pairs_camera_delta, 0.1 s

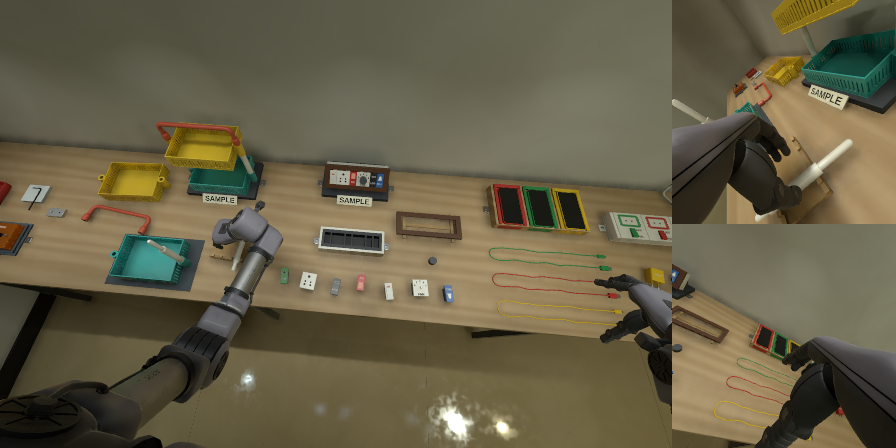R 565 179 590, 0 40 91, 34 -86 38, 96, tips 15 -12 123, 26 105 124, 5 106 125, -16 106 122, -40 102 103. L -322 42 917, 0 41 91, 97 24 -10, 42, tips 15 -19 124, 23 -75 125, 5 -76 125, -13 -76 122, -34 -76 109. Base. Head 20 66. Camera 936, 0 -41 -91

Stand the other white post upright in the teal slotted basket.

L: position x=+0 y=+3 z=+7 grip=+1 thumb thumb_x=+0 thumb_y=+1 thumb_z=+0 index index_x=+0 index_y=+0 index_z=+0 ring ring_x=+0 ring_y=+0 ring_z=+0 little little_x=+0 little_y=+0 little_z=+0 | base forward=+0 left=+0 turn_left=+0.0
